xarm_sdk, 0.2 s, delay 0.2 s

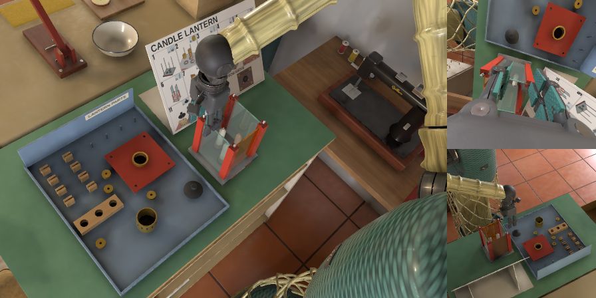R 629 -118 244, -2 -1 -100, 99 -17 -2, 42. Base. Camera 356 394 1056, 19 -50 -85, -79 -59 17
arm.set_servo_cartesian([628.6, -118.1, 244.1, -179.1, 0.8, 80.4])
arm.set_gripper_position(322)
base.move(0.0, 0.0, 0.0)

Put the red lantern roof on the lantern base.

arm.set_servo_cartesian([692.3, -66.8, 201.2, -179.6, 0.4, 80.4])
arm.set_gripper_position(416)
base.move(0.1, 0.0, 0.0)
